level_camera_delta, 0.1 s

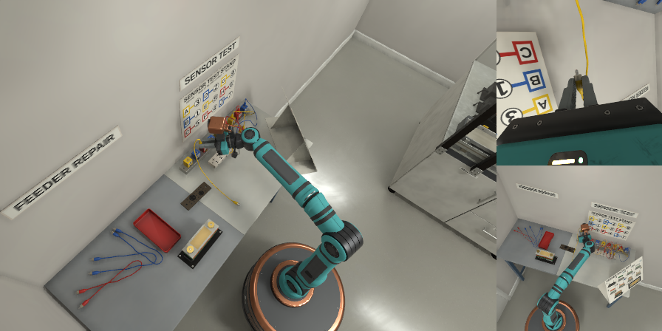R -50 1067 737, -95 31 1, 0 0 -100, 13. Camera 1339, 13 85 51, 99 -15 0

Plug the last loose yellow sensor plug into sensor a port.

R453558523500500500487
